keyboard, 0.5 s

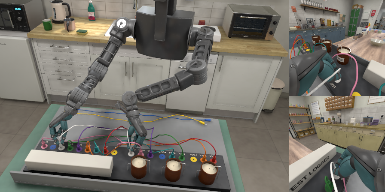R -360 805 737, 13 82 -56, -97 -1 -25, 0, tips 15 39 124, 16 56 125, 6 44 71, -10 40 63. L -33 807 712, -33 82 -47, -81 1 59, 0, tips 16 -37 124, 16 -55 125, 7 -44 70, -10 -40 62. Base. Camera 899, 2 59 81, 100 -3 0

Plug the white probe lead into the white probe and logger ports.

R> a2 f2 s3 thumb 0 2 0 index 0 -1 0 middle 0 0 -4 ring 0 1 -4 L> d2 f3 thumb 0 -3 -1 index 1 3 -1 middle 0 0 -4 ring 0 -1 -3
